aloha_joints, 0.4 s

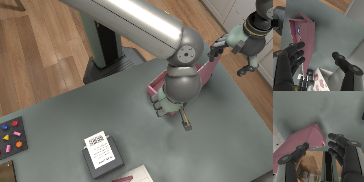R joints 111 13 -133 66 -57 46 -109, 639 -126 234, -13 19 -97, -26 -95 -15, 50, tips 0 -35 145, 23 33 146, 0 33 147, -23 33 146. L joints 115 1 -128 59 -70 41 -26, 655 73 302, -1 -1 -100, 99 14 -1, 74, tips 0 46 145, 23 -43 147, 0 -46 146, -23 -44 147. Torso joints 802. Base. Camera 769 -356 835, -34 24 -91, 58 81 0
[2.008, 0.022, -2.240, 1.021, -1.228, 0.723, -0.458, 0.59, 0.000, 0.046, 0.145, 0.023, -0.043, 0.147, 0.000, -0.046, 0.146, -0.023, -0.044, 0.147, 1.929, 0.228, -2.315, 1.143, -0.988, 0.798, -1.900, 0.40, 0.000, -0.035, 0.145, 0.023, 0.033, 0.146, 0.000, 0.033, 0.147, -0.023, 0.033, 0.146, 0.802, 0.000, 0.000, 0.000]

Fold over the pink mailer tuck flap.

[2.023, 0.142, -2.118, 1.295, -1.221, 0.557, -0.299, 0.49, 0.000, 0.046, 0.145, 0.023, -0.044, 0.147, 0.000, -0.043, 0.147, -0.023, -0.043, 0.147, 1.929, 0.226, -2.317, 1.139, -0.989, 0.802, -1.902, 0.40, 0.000, -0.034, 0.145, 0.023, 0.033, 0.146, 0.000, 0.033, 0.147, -0.023, 0.034, 0.146, 0.801, 0.000, 0.000, 0.000]
